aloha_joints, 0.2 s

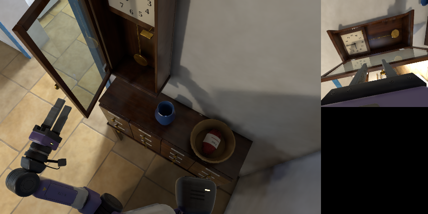R joints -117 50 -17 98 -68 -90 125, 122 631 1444, 55 83 0, 1 0 -100, 51. Torso joints 582. Camera 352 252 2191, 11 36 -92, 97 -25 2
[-2.044, 0.878, -0.289, 1.711, -1.182, -1.568, 2.178, 0.46, 0.582]

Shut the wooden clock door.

[-2.070, 0.931, -0.294, 1.523, -1.188, -1.537, 2.307, 0.46, 0.583]
